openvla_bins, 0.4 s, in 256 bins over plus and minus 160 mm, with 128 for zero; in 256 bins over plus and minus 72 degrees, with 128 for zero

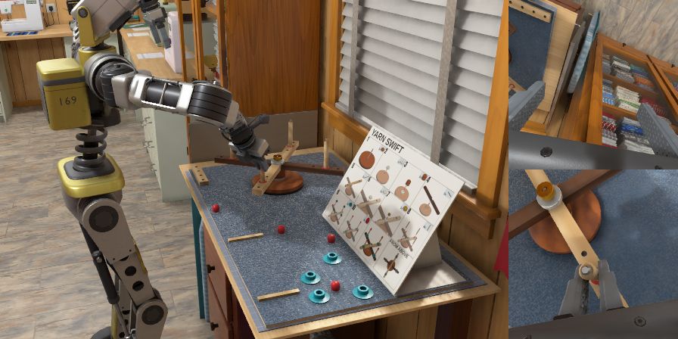R 24 -10 1675, 39 57 73, 78 22 -59, 13. L -327 -452 1981, 26 84 47, -43 -34 84, 110. Base. Camera 778, -2 -92 -39

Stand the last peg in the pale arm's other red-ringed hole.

128 125 127 129 128 128 60 128 128 128 128 128 128 255 128 128 128
